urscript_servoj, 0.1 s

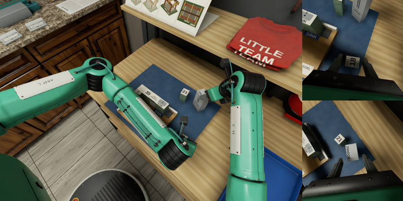R joints 60 17 -44 72 -119 86 -28, 753 -76 155, 19 41 -89, 91 -42 0, 58. L joints 75 2 -99 95 41 -94 110, 557 -97 75, 55 13 -82, 23 -97 0, 58. Torso joints 586. Base. Camera 344 -157 691, 35 39 -85, 69 -72 -5
servoj([1.0436, 0.2903, -0.7655, 1.2515, -2.0707, 1.5040, -0.4893]) # right
rq_move(121) # right
servoj([1.3007, 0.0320, -1.7222, 1.6646, 0.7102, -1.6483, 1.9187]) # left
rq_move(119) # left
set_torso([0.586])
set_base([0.000, 0.000, 0.0000])

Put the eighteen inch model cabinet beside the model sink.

servoj([1.0436, 0.2906, -0.7653, 1.2524, -2.0705, 1.5044, -0.4889]) # right
servoj([1.2992, 0.0340, -1.7437, 1.6402, 0.7043, -1.6124, 1.9171]) # left
set_base([0.000, 0.000, -0.0001])
